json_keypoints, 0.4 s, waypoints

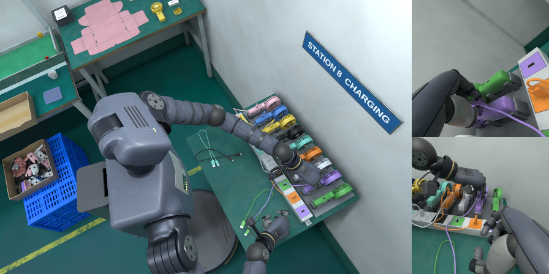R 401 -141 124, 8 57 -82, 99 6 13, 12, tips 18 28 106, 17 66 108, 7 44 74, -10 41 66, -21 40 59. L 609 -63 87, 40 -11 -91, -42 86 -29, 0, tips 8 -47 121, 16 -59 126, 7 -45 63, -10 -43 56, -22 -42 51. Base. Camera 234 -307 1224, -1 47 -88, 96 -25 -14
{"right": {"points": [391.9, -210.0, 222.3, 385.4, -142.4, 122.2, 416.8, -140.6, 126.4], "thumb": [17.6, 28.2, 106.0], "index": [17.5, 66.1, 107.6], "middle": [6.6, 43.7, 73.7], "ring": [-9.9, 40.8, 65.6], "little": [-21.2, 39.5, 59.2]}, "left": {"points": [561.0, -50.6, 196.0, 605.1, -54.6, 84.1, 613.5, -71.8, 89.8], "thumb": [8.1, -47.0, 120.5], "index": [16.3, -58.5, 126.4], "middle": [6.8, -44.8, 62.7], "ring": [-10.4, -43.0, 56.3], "little": [-21.8, -41.8, 51.3]}, "base": [0.0, 0.0, 0.000]}

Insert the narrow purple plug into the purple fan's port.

{"right": {"points": [393.1, -209.4, 222.1, 386.6, -142.1, 121.7, 417.6, -140.3, 125.8], "thumb": [17.5, 28.0, 106.0], "index": [17.8, 65.5, 108.5], "middle": [6.6, 43.5, 73.3], "ring": [-10.0, 40.8, 65.4], "little": [-21.4, 39.6, 58.5]}, "left": {"points": [561.4, -45.8, 185.3, 603.9, -47.7, 72.7, 612.4, -65.0, 78.0], "thumb": [20.1, -75.0, 104.5], "index": [24.0, -20.2, 104.3], "middle": [6.7, -44.8, 62.6], "ring": [-10.7, -42.4, 56.0], "little": [-21.3, -40.8, 51.2]}, "base": [0.0, 0.0, -0.001]}
